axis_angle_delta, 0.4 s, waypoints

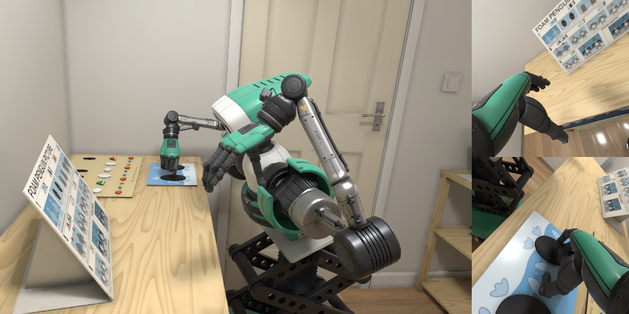R 328 -432 20, -2 -8 -100, 16 98 -8, 32, tips 16 15 108, 16 79 108, 7 44 74, -10 40 66, -21 39 60. L 338 330 273, 1 0 -100, -100 1 -1, 96, tips 15 12 123, 21 -106 124, 4 -106 125, -13 -107 122, -28 -104 102. Base. Camera 594 1049 561, -32 -90 -29, -95 31 7

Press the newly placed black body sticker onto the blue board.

right position: 0.0 0.0 -1.0; gripper: 3.2; thumb: 0.0 0.0 0.0; index: 0.0 -0.1 0.0; middle: 0.0 0.0 -0.1; ring: 0.0 0.0 0.0; little: 0.0 0.0 0.0
left position: 0.0 0.0 0.0
base: 0.0 0.0 0.0
